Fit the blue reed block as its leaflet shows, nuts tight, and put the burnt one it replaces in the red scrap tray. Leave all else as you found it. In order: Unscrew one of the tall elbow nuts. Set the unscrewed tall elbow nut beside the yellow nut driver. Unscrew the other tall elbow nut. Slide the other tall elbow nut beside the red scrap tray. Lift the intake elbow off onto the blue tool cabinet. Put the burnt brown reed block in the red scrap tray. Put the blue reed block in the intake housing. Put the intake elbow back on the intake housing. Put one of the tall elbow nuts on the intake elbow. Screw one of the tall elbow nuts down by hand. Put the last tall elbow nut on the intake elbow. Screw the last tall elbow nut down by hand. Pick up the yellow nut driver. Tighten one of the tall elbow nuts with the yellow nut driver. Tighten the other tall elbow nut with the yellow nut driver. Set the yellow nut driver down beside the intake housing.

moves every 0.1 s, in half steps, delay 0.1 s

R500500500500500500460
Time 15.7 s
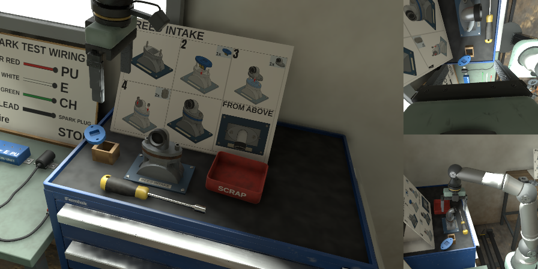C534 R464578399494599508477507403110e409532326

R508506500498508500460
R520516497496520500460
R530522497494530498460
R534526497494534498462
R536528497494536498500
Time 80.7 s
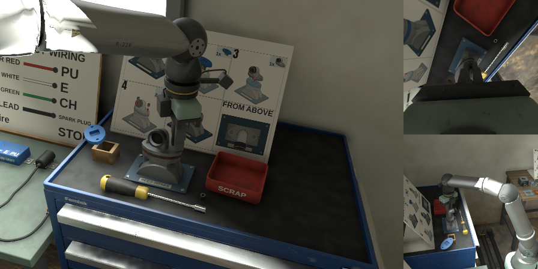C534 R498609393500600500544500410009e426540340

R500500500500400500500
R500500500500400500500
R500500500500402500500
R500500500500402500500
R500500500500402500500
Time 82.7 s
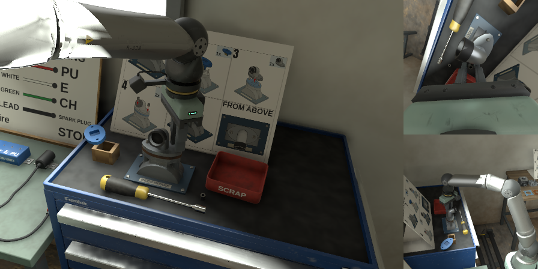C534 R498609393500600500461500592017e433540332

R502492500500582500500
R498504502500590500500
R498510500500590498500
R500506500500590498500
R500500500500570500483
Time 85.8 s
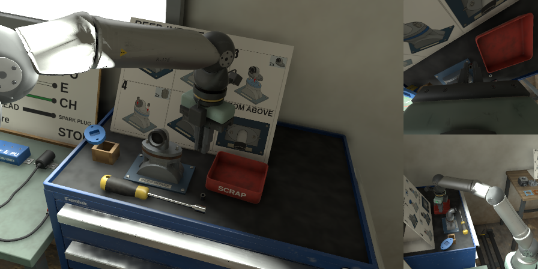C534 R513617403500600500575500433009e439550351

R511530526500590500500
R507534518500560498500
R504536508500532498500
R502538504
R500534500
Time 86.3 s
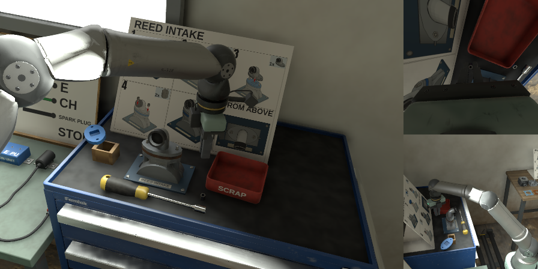C534 R515627409501600500515500401009e441556359

R500520500502500500500
R500506500
hold
hold
R500500500498500500510
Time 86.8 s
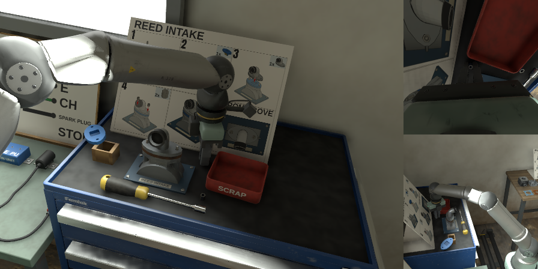C534 R515630409501600500515500401009e441556359

R500500500498500500508
hold
hold
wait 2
R500474500
R500448498502504500537
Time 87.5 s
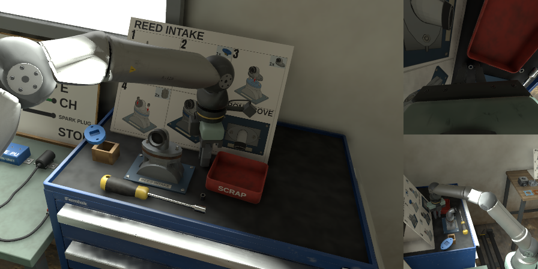C534 R515630409500600500515499401017e441556359

R499434482506518500500
R501430466512534500500
R498436446522556501500
R494446432530574503500
R482448435534582507500
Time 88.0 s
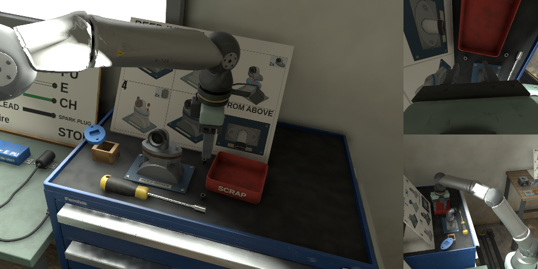C534 R515613402502600509488510401054e436548351

R468446445536584511500
R458446451537584519500
R454446454539582525500
R450446458539580529500
R445444462539578533500
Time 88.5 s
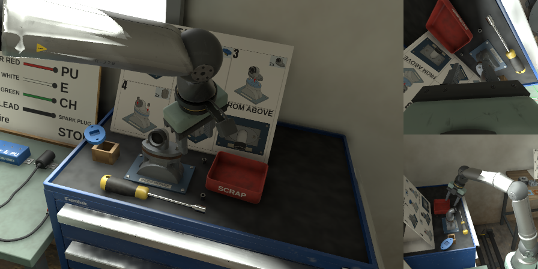C534 R506599386509591540420530448054e419534328

R437448476539570537500
R432452488537562537500
R440462494529548531500
R456472498521532523500
R478488501510516512500
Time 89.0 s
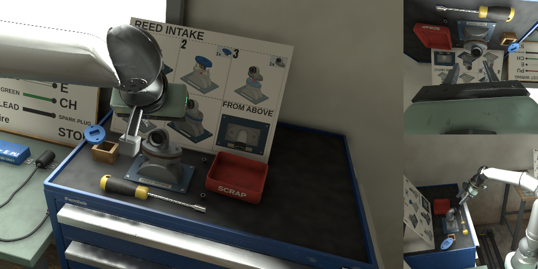C534 R489585380514577563401506515054e401530302

R492496500
R500500500500500502500
hold
hold
hold
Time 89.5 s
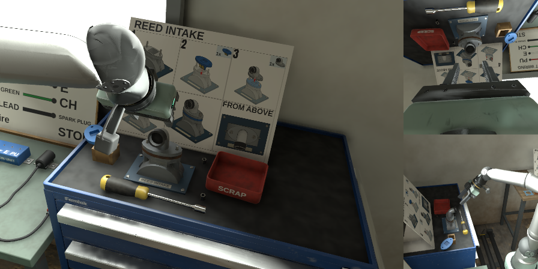C534 R487583380514574565402500522054e399531299

R502526510
R505554522
R507564528
R505562526
R505550524
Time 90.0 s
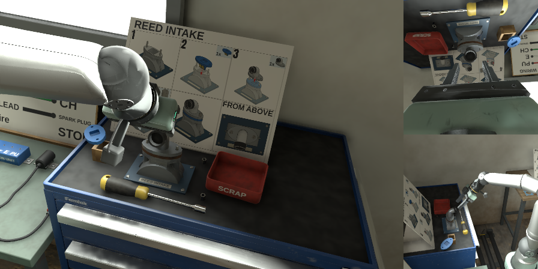C534 R488594385514575565402500522054e403530304

R505536520
R502520510
R500508504
hold
hold
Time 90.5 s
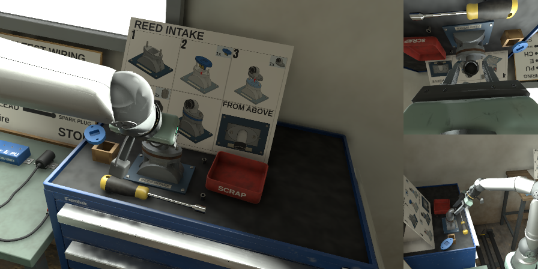C534 R488602388514575565402500522054e405530308

R500500500500500498460
R500500500500500498460
R500500500500500500460
hold
R500498500500500500460
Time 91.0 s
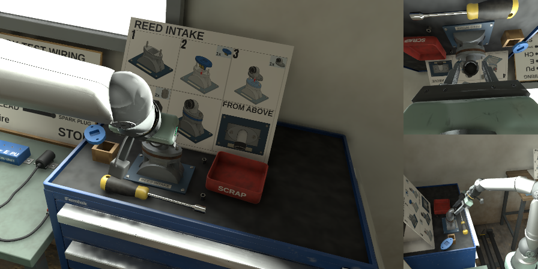C534 R488602388515574565402500522037e404530307

R500498500500500500490
R500500500500500500490
R500500500500500500490
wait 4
R500478500
R502458496
R509460482
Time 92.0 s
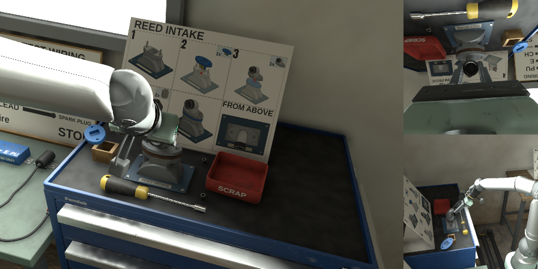C534 R488600388515575565402500522034e404530307

R519476465
R532498443
R543518426
R558534432
R570542447
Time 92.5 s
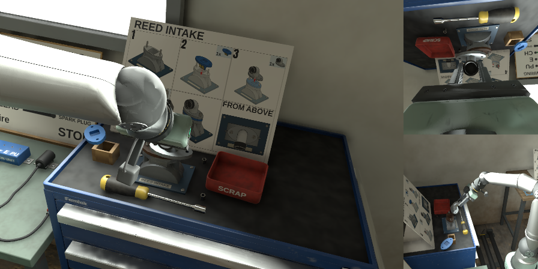C534 R497597374515574565402500522034e407530309

R581550467
R585552477
R585548477e583528575
R579542471e580534561
R563534472
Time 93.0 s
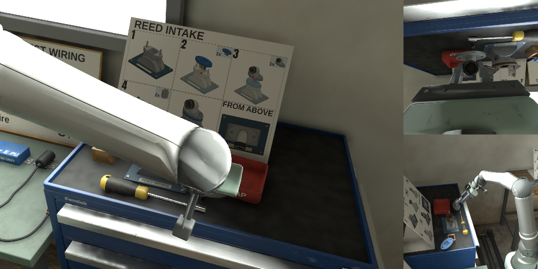C534 R517609366514575565402500522034e423535326

R545524476
R524510487
hold
hold
hold
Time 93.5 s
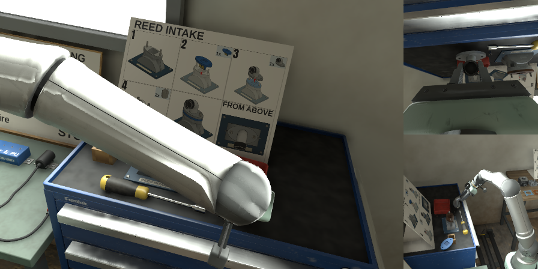C534 R528615361515575565402500522034e434540331

hold
R500512500
R500522500
R500526500
R500522500
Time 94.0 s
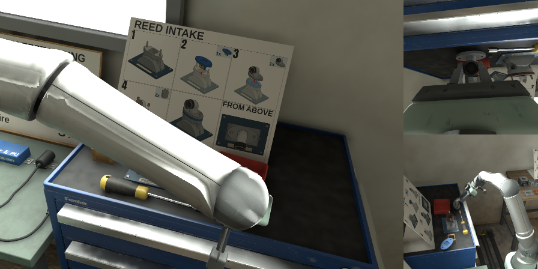C534 R528618361515575565402500522034e435540332

R500514500
hold
hold
R500500500500500500520
hold
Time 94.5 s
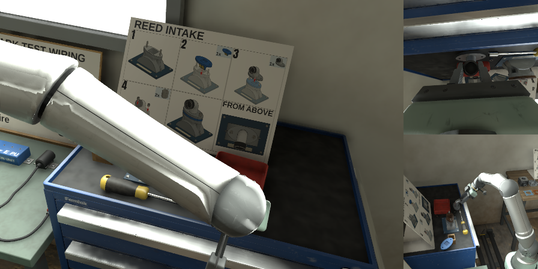C534 R528620361515574565402500522046e436541332

hold
hold
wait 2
R495474486
R485448479500500500540
R462444501500500500540
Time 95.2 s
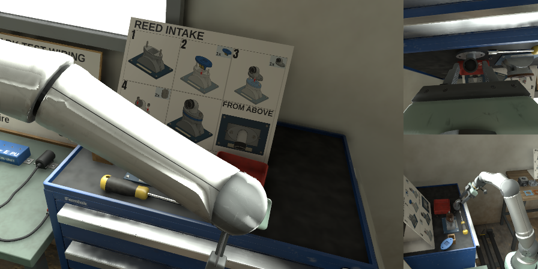C534 R527616359515574565402500522054e435540331

R439452540500500500540
R428460561502500500514
R424466567
R425472571
R425472571
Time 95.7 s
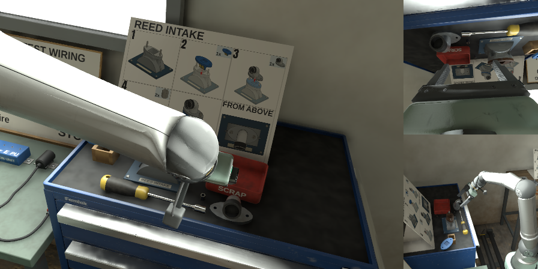C534 R509604372515574566403500522104e417533321

R426472569
R428472567
R442476554502500500500
R459482540
R479492521
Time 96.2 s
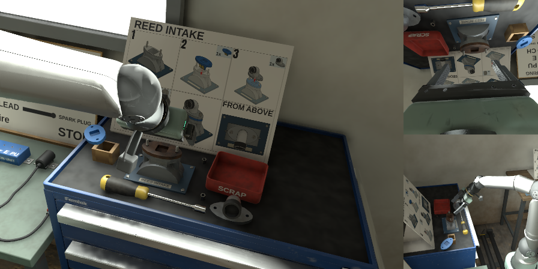C534 R490597390516573566403500522104e405530308

hold
R500500500
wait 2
R502524510
R505548520
R505558524
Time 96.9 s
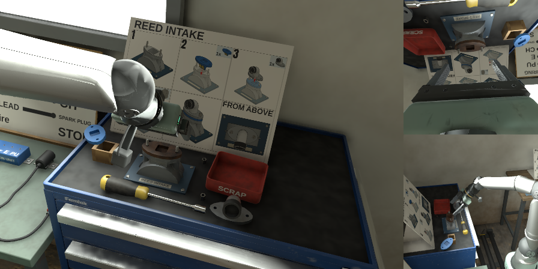C534 R489599392515573567403500522104e405530309

R505556522
R505544518
R503532514
R500516506
R500506504
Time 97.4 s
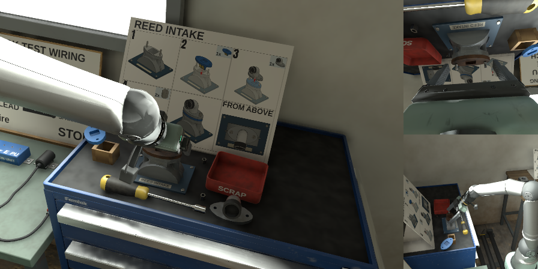C534 R490612397515573566403500522104e410531318

hold
R500500500
R500500500500500500460
R500500500500500500460
R500500500500500500460
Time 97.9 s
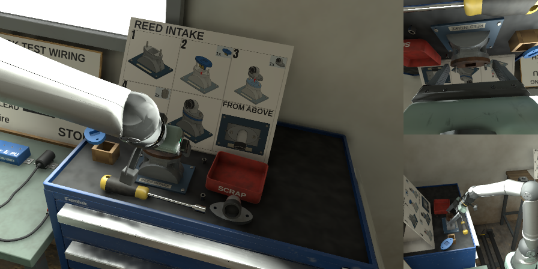C534 R490613398515573567403500522089e410531319

R500500500500500500490
R500500500500500500490
R500500500500500500490
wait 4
R500490500
R500476500
R500462498
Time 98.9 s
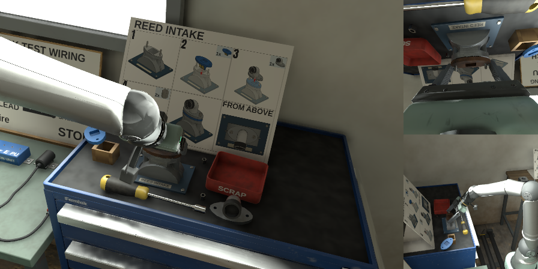C534 R491611398515573566403500522087e410531318

R500454500
R506446506498500502500
R516444513494500502500
R541464531484500505500
R565490540476502507500
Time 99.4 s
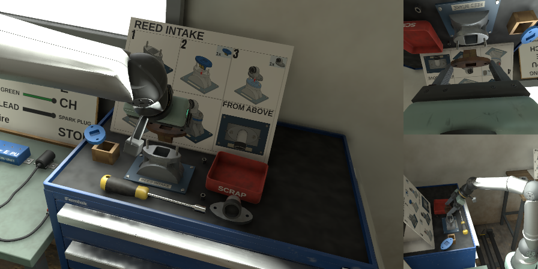C534 R493598400514576564403500522087e409531316

R583514523472502507500
R588526491470502507500
R591532473470504507500
R589536471468504507500
R589536475468502507500
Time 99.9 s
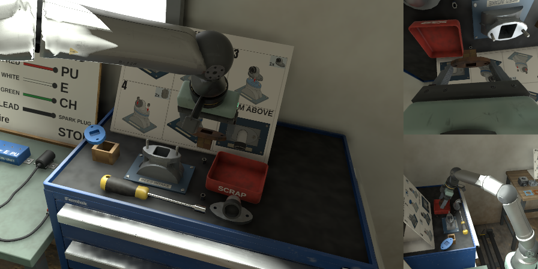C534 R517603400509591539403499525087e425540342

R588534485470502507500
R572528491476502505500
R550518494482502503500
R526508497
hold
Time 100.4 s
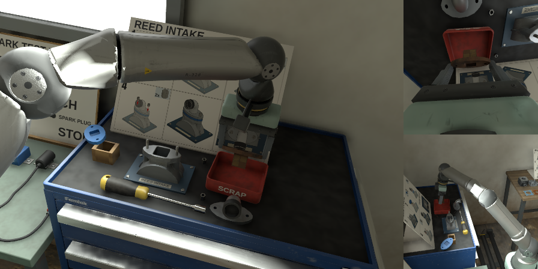C534 R535610397505598517404500527087e447558356

hold
hold
hold
hold
R500518500
R500536500
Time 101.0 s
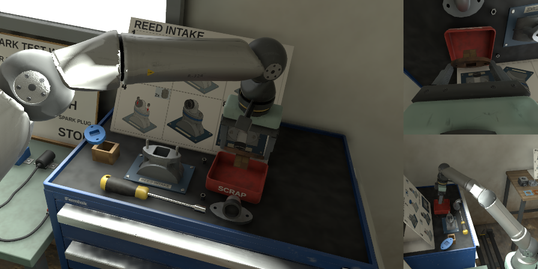C534 R536611397505598517404500527087e448559356

R500542502
R500540500498500500500
R500534500
R500526500
R500514498
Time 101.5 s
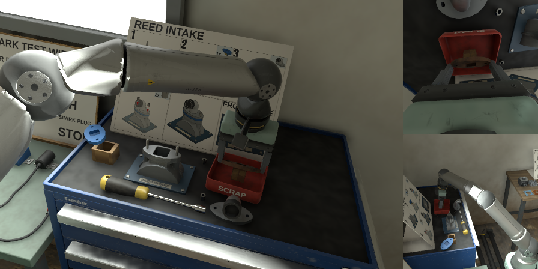C534 R536621397505599516404500527087e447560358

hold
hold
hold
R500500500500500500510
R500500500500500500506
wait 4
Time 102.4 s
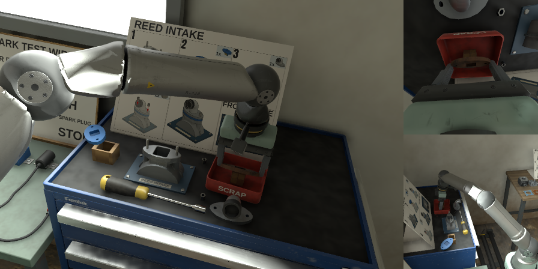C534 R536623397505599516404500527087e447560358

hold
hold
hold
hold
R500474498
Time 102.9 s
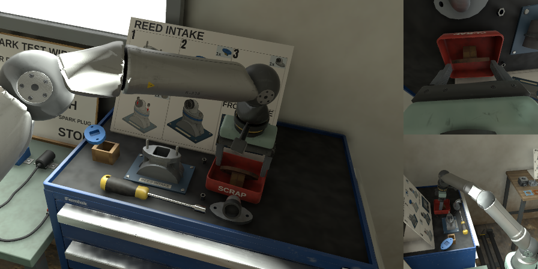C534 R536623397505599516404500527093e447560358

R494448500500496500511
R472448511496480498500
R447462526492460496500
R425476541490444494500
R416484547490434494500
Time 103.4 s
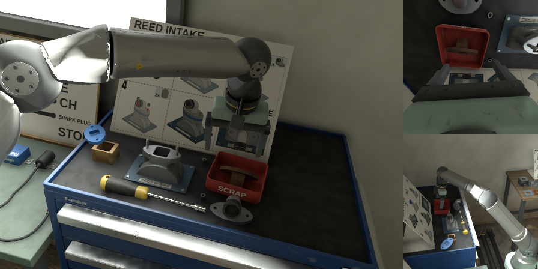C534 R528612401504599513400503505104e444557357

R410488549488430494500
R408490545488428496500
R405488541488426498500
R405488535488428500500
R401488524488428502500
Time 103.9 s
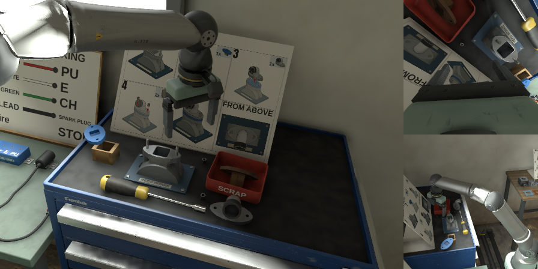C534 R502609413502600504420504440104e429549357

R398490514490428502500
R396488506490428504500
R394488504490428504500
R396488504490428506500
R396488504490428508500
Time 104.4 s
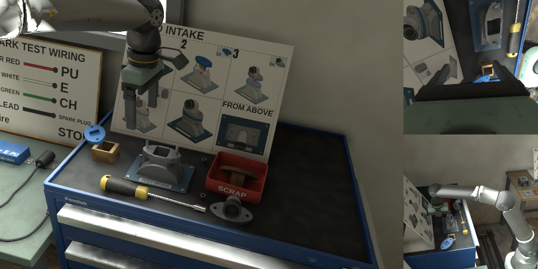C534 R473606416500600495478495403104e417542350

R398490504490428510500
R404490503490434510500
R424490503494448508500
R444494502496462508500
R472496499496480506500
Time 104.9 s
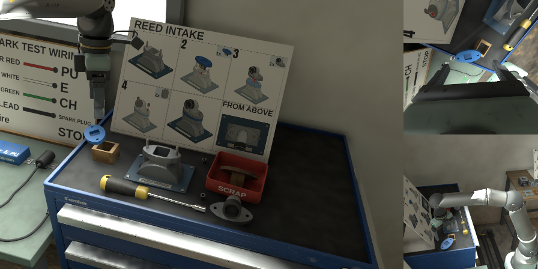C534 R448603416497599486538488408104e409538344

R490500500498494502500
hold
hold
hold
R502520500
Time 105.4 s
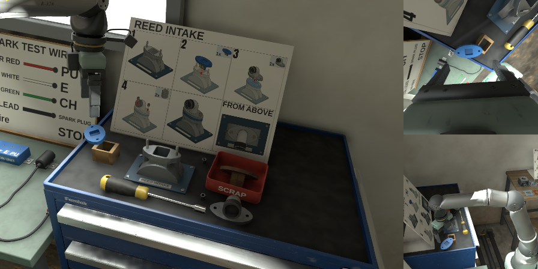C534 R446603416497599485543488411104e409538344

R500542498
R500556496498500502500
R498560496
R500554498
R498542498
